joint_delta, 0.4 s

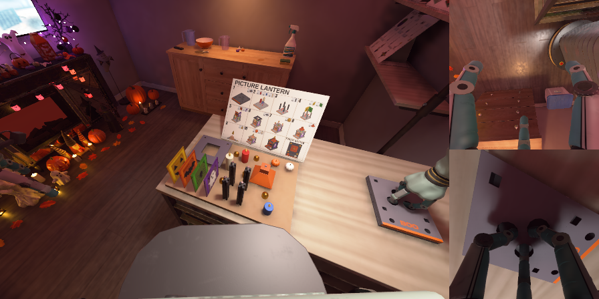R joints 74 83 -98 72 -108 78 -7, 357 -666 24, 1 -2 -100, -90 44 -1, 18, tips 0 -19 146, 17 5 146, -12 7 145. L joints 48 96 -36 116 -123 123 -110, 308 500 238, 0 0 -100, 0 -100 0, 142, tips 0 82 147, 71 -41 147, -71 -41 147. Torso joints 371. Base. Head -2 47. Camera 103 -6 604, 68 -2 -74, -3 -100 0

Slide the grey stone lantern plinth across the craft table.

R489538509725422499699485t500522489i471488482m521486484 L500500500500500499500500 B500500500
